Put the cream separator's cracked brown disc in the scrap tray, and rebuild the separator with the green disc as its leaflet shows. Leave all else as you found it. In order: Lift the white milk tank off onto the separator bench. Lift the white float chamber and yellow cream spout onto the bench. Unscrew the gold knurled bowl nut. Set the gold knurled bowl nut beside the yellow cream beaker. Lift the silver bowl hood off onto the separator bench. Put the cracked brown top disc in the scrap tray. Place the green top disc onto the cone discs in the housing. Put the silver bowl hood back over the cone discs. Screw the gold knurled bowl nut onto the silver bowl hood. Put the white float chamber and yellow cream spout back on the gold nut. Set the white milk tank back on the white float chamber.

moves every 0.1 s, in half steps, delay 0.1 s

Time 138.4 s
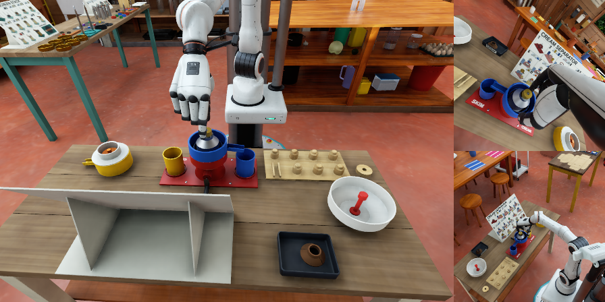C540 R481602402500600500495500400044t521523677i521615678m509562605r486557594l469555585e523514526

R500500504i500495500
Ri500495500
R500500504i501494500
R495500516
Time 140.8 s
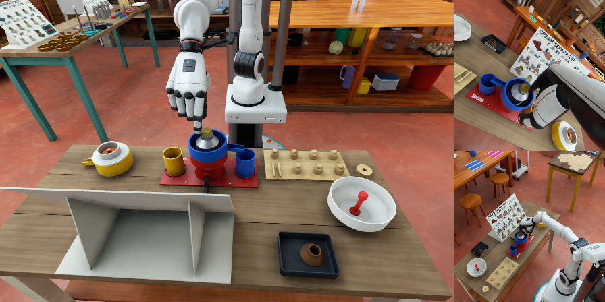C540 R478602408500600499494499400043t521523677i519614678m509562605r486557594l469555585e526514531

R539500516i503493500
R546502502
R542502488i502501500
R528502477i501504500
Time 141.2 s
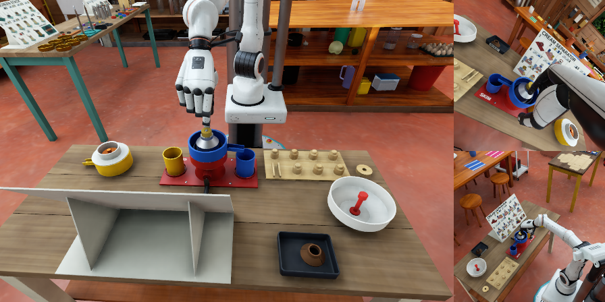C540 R486602410500600499494499400038t521523677i522603677m509561605r486557594l469555585e527515535

R516500470i500505500
R501498468i499506501
R486500469i499506501
R472500476i499506501
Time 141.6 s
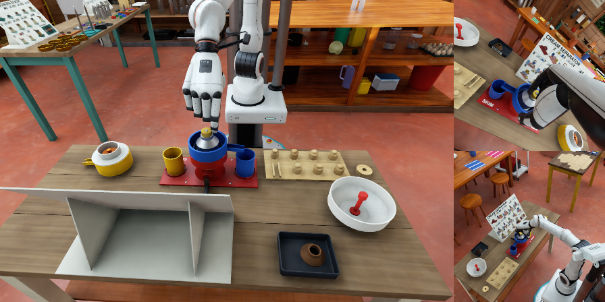C540 R489602404500600500495500400040t521523677i523606678m509562605r486557594l469555585e524514529

R462498486i498506500
R458500501
R461500514i498497500
R472498528i499495500
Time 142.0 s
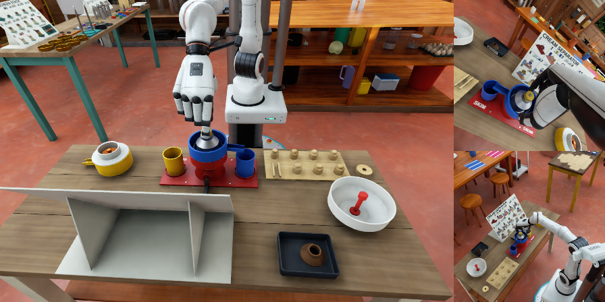C540 R481602402500600500495500400044t521523677i521616678m509562605r486557594l469555585e523514526

R483498532i500494500
R494500522i500493500
R498500511i501493500
Ri501493499
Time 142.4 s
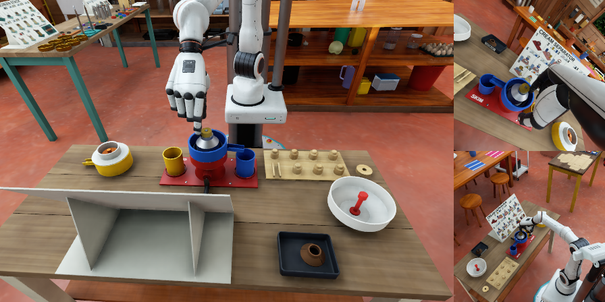C540 R478602406500600499494499400043t521523677i520613678m509562605r486557594l469555585e524514528

Ri502494499
R503498502
R510498515
R517500526
